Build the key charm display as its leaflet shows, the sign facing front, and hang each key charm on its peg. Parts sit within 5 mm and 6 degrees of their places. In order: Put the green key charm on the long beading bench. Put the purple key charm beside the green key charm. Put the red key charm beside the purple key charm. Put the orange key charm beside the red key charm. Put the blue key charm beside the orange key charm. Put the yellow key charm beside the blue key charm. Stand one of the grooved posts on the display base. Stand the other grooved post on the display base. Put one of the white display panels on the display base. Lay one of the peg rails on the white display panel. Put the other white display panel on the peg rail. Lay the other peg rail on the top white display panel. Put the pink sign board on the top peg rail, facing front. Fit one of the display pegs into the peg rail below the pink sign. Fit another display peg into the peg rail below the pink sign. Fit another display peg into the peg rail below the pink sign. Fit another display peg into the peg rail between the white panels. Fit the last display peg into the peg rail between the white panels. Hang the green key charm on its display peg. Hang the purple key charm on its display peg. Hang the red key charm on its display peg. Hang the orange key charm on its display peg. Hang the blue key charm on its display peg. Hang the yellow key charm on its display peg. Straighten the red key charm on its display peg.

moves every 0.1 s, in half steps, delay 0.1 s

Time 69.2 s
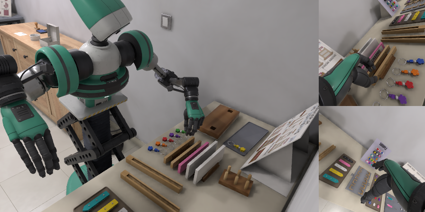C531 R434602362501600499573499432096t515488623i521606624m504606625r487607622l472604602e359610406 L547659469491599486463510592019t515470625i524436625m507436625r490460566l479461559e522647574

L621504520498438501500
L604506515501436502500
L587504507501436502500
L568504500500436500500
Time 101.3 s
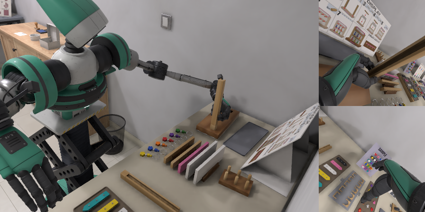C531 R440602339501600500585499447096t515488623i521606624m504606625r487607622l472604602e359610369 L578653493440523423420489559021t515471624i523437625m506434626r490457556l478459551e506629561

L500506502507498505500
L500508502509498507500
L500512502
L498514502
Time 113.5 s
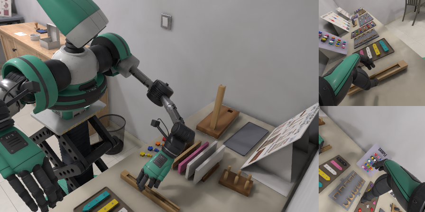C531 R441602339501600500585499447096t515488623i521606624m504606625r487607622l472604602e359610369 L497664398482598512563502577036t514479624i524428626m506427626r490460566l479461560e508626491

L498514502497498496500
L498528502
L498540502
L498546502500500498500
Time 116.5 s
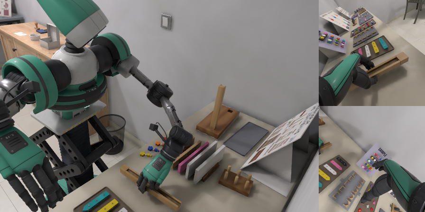C531 R441602339501600500585499447096t515488623i521606624m504606625r487607622l472604602e359610369 L497669398483598510563503578020t515472624i523436625m506437625r490458556l478458551e508628493

hold
L500498502m500512494
L503494508500498498500t503475491m499512495
L508488515501496496500t502476492i499513496m499511495
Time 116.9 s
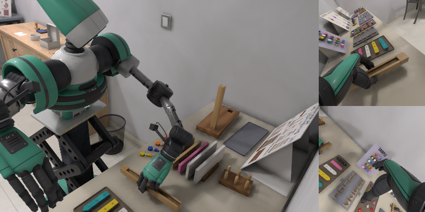C531 R441602339501600500585499447096t515488623i521606624m504606625r487607622l472604602e359610369 L497668399484598510562503578020t515472624i523437625m506437625r490457556l478458551e508628493

L516480530501490492500t502477492
L526470545500486488500
L537460561501482482500t502478493i498512496m500510496
L543452573503478479500
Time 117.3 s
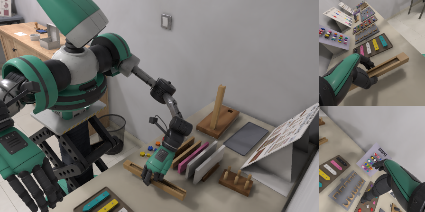C531 R441602339501600500585499447096t515488623i521606624m504606625r487607622l472604602e359610369 L502663407491599509555497583020t515472624i524437625m506437625r490457556l478458551e513627504

L548448580503476477500
L548446584503476477500t502479493i499511496
L550444584503476477500t502480493m499509496e526464583
L550444582503474477500t502479493
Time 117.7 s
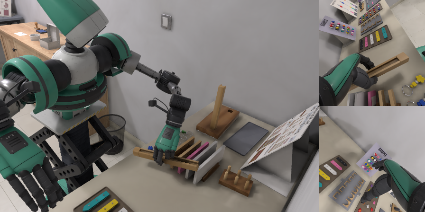C531 R441602339501600500585499447096t515488623i521606624m504606625r487607622l472604602e359610369 L512653424506599510539488591020t515472624i524437625m506436625r490457556l478458551e519623522

L550446582503474475500t502477492i498512496m499511495
L548446582505474475500t503474491i498513496m500512495
L550444584505476477500i498514495
L550446584503476477500t503473490
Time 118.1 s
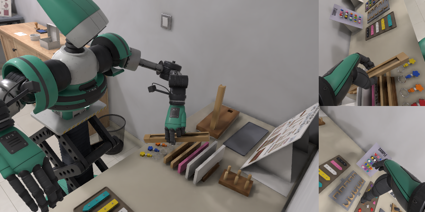C531 R441602339501600500585499447096t515488623i521606624m504606625r487607622l472604602e359610369 L523642441520597514519482596020t515472624i524437625m506437625r490457556l478458551e521616537

L550446582503474477500t503474490
L550446582503474475500t503474491i498513496
L550446582505474477500t503475491
L550446582505476477500
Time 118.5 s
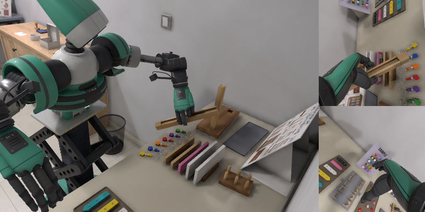C531 R441602339501600500585499447096t515488623i521606624m504606625r487607622l472604602e359610369 L534631458533592520498479598020t515472624i524437625m507437625r490457556l478458551e519609551

L550446582505474477500t502477492i498513496m499511495
L550446582503474475500i498512496
L550448582503474475500t502479493m499510496e474466558
L550448582503476475500i498511496
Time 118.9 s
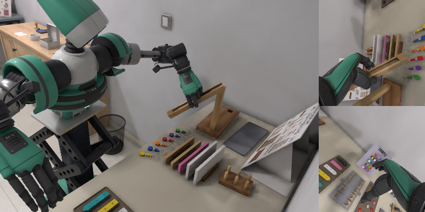C531 R441602339501600500585499447096t515488623i521606624m504606625r487607622l472604602e359610369 L544621475543586528477480595020t515472624i523437625m506437625r490457556l478458551e514603563

L550448582505476477500
L550448582505474477500
L552446582503474475500i499512496
L552448582503474475500t502477492i499513496m500511495
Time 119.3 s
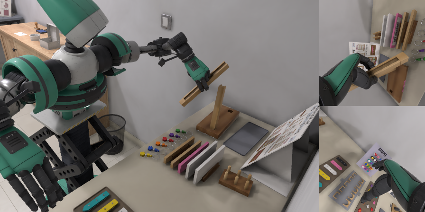C531 R441602339501600500585499447096t515488623i521606624m504606625r487607622l472604602e359610369 L555610492550577538458483589020t515472624i523436625m506437625r490457556l478458551e508598572

L554456579505476475500
L557470577507476475500
L569494573508478473500
L578516568512480472500
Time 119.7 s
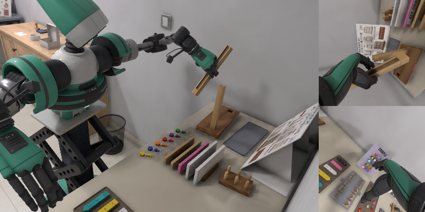C531 R440602339501600500585499447096t515488623i521606624m504606625r487607622l472604602e359610369 L567604508556566550441490580020t515472624i524437625m506436625r490457556l478458551e502595579

L588540562516484469500
L593558560520486469500
L599572559522486467500t502478493i498512496m499510496
L601578557522486467500
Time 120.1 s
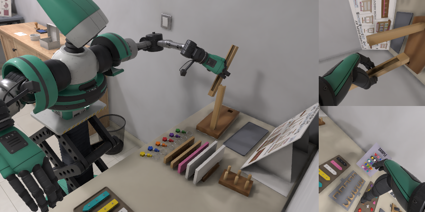C531 R441602339501600500585499447096t515488623i521606624m504606625r487607622l472604602e359610369 L586613521561547564430494571020t515472624i524437625m506436625r490457556l478458551e500596581

L596578551520488469500
L588576548518490473500
L572572538515492478500
L553568529512494482500
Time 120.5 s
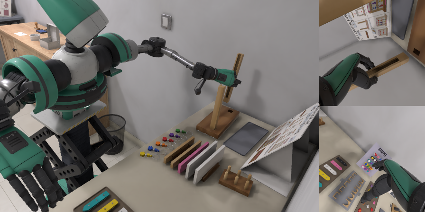C531 R441602339501600500585499447096t515488623i521606624m504606625r487607622l472604602e359610369 L605627532562527574423499564020t515472624i524437625m506437625r490457556l478458551e503603577

L532556516509496489500
L515542506e510512486
L504528499502500498500
L500516498
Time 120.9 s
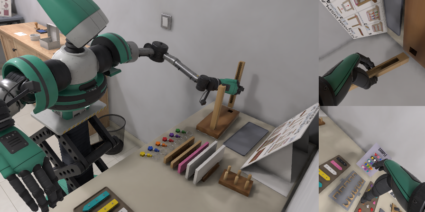C531 R441602339501600500585499447096t515488623i521606624m504606625r487607622l472604602e359610369 L609636534561521576422501562020t515472624i524437625m506437625r490457556l478458551e505606575

hold
L500502500
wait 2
L500502500
L500506498
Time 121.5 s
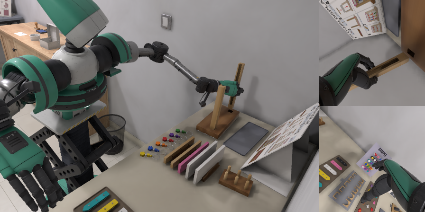C531 R441602339501600500585499447096t515488623i521606624m504606625r487607622l472604602e359610369 L609637534561521576422501562020t515472624i524437625m506437625r490457556l478458551e505607574

L502512498500502498500
L501516496
L501518496
L499518496
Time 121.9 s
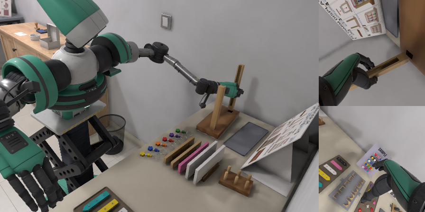C531 R441602339501600500585499447096t515488623i521606624m504606625r487607622l472604602e359610369 L610640533562520576422502563020t515472624i524437625m506437625r490457556l478458551e506608573

L500516498
L500512500
L500508500
L500506500
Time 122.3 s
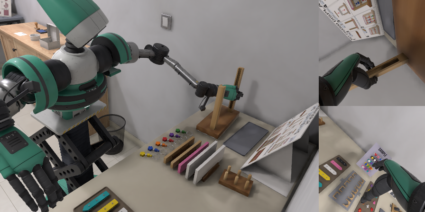C531 R441602339501600500585499447096t515488623i521606624m504606625r487607622l472604602e359610369 L610643533562520576422501563020t515472624i524437625m506437625r490457556l478458551e506609573

hold
hold
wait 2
L498502500
L498504500
